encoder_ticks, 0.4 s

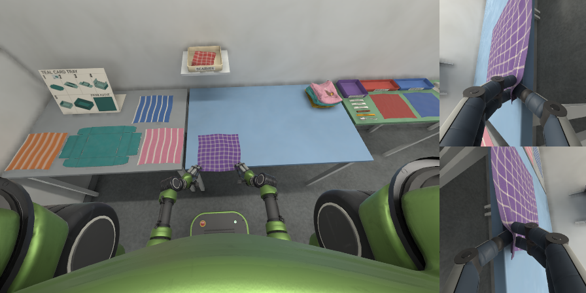R joints 5 -22 95 28 -60 -40, 433 -125 782, 77 50 -40, 46 -1 89, 0, tips 0 -6 143, 12 6 145, -12 7 145. L joints 1 -22 96 28 -60 -39, 430 109 783, 75 -53 -40, -46 1 -89, 0, tips 0 7 147, 12 -3 147, -12 -5 148. Torso joints 685. Base. Camera 96 -3 1673, 48 -2 -88, -4 -100 0
2100,1800,3134,2370,1362,1593,0,0,-6,143,12,6,145,-12,7,145,2063,1801,3136,2365,1369,1609,0,0,7,147,12,-3,147,-12,-5,148,685,0,0,2048

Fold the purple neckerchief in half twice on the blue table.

2100,1791,3182,2359,1323,1618,1,0,-5,143,12,4,144,-12,7,144,2062,1792,3183,2353,1330,1634,0,0,-3,143,12,3,145,-12,3,145,685,0,0,2048
